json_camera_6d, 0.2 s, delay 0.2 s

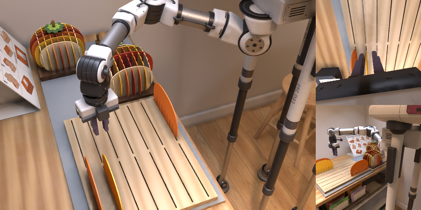R -168 70 1138, 0 72 70, 86 -36 37, 20. Base. Camera 1016, 1 -72 -69
{"arm": {"position": [-0.168, 0.070, 1.138], "rotation": [-0.517, -0.596, 0.614, 0.856, -0.358, 0.372], "gripper": 0.020}, "base": [0.000, 0.000, 0.000]}

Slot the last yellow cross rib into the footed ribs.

{"arm": {"position": [-0.163, 0.109, 1.110], "rotation": [-0.365, -0.648, 0.668, 0.931, -0.249, 0.268], "gripper": 0.023}, "base": [0.000, 0.000, 0.000]}
